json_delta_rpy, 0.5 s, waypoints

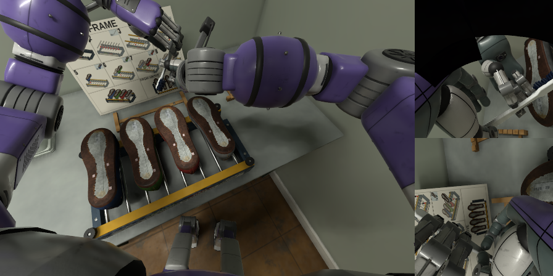R 494 166 244, 43 89 -13, 41 -32 -85, 0, tips 18 35 107, 19 53 108, 6 44 66, -10 41 59. L 517 151 286, 32 -37 -87, 48 86 -19, 30, tips 15 -25 124, 21 -69 125, 4 -69 125, -13 -70 121. Base. Head 6 63. Camera 131 6 536, 45 5 -89, 10 -100 0

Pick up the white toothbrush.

{"right": {"position": {"x": 0.0, "y": 0.0, "z": 0.2}, "thumb": {"thumb_x": 0.0, "thumb_y": 3.0, "thumb_z": -2.0}, "index": {"index_x": 0.1, "index_y": -2.0, "index_z": -2.0}, "middle": {"middle_x": 0.0, "middle_y": 0.0, "middle_z": -0.1}, "ring": {"ring_x": 0.0, "ring_y": 0.1, "ring_z": 0.0}}, "left": {"position": {"x": 3.9, "y": -4.4, "z": -10.5}, "rotation": {"roll": 0.0, "pitch": 0.0, "yaw": 0.1}, "grip": 0.26, "thumb": {"thumb_x": 0.0, "thumb_y": -4.0, "thumb_z": 0.0}, "index": {"index_x": 0.0, "index_y": 5.0, "index_z": 0.0}, "middle": {"middle_x": 0.0, "middle_y": 5.0, "middle_z": 0.0}, "ring": {"ring_x": 0.0, "ring_y": 5.0, "ring_z": 0.0}}, "base": {"forward": -0.1, "left": 0.1, "turn_left": 0.0}, "head": {"pan": 0.0, "tilt": -0.1}}
